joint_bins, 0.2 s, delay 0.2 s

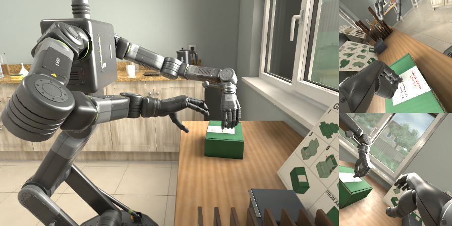R joints 39 67 -81 138 -36 -57 96, 406 -176 961, 65 17 -74, 72 18 67, 67, tips 15 6 125, 21 88 125, 4 88 125, -13 89 122, -27 90 109. L joints 64 16 -66 52 98 -70 -72, 548 40 860, 0 -5 -100, 9 99 -5, 0, tips 14 -46 117, 25 -50 126, 3 -47 124, -12 -50 122, -28 -53 109. Torso joints 338. Base. Camera 373 -920 1216, -6 95 -29, 100 6 -3

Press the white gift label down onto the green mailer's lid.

128 128 128 128 128 128 128 177 128 128 128 128 128 128 128 128 128 128 128 128 128 128 128 127 129 128 130 128 128 128 0 128 128 128 128 128 128 128 128 128 128 128 128 128 128 128 128 128 128 128
